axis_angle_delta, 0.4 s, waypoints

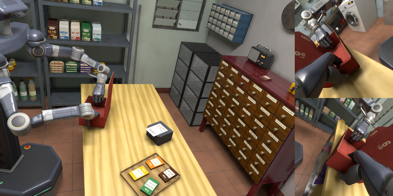R 530 -108 845, 0 10 -99, 0 99 10, 23, tips 16 34 122, 21 72 125, 4 73 125, -12 73 121, -28 72 109. L 513 119 854, 0 -2 -100, 3 100 -2, 6, tips 15 -37 124, 21 -57 125, 4 -57 125, -13 -56 122, -27 -55 109. Base. Camera 809 -1178 1727, 3 86 -51, 99 5 15

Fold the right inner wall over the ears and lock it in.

right position: 0.1 -0.3 0.1; rotation: 1.00 0.01 -0.07 1.0; gripper: 0.1; thumb: 0.2 2.4 -0.9; index: -0.1 -2.0 -0.5; middle: 0.0 -1.2 -0.3; ring: 0.0 -0.4 0.0; little: 0.0 -0.4 0.0
left position: 0.0 0.2 0.0; rotation: 0.42 -0.11 0.90 0.3; gripper: 0.0; thumb: 0.0 -0.5 -0.1; index: -0.1 0.4 0.0; middle: 0.0 0.3 -0.1; ring: 0.0 0.2 -0.1; little: 0.0 0.0 0.0
base: 0.0 0.0 0.0
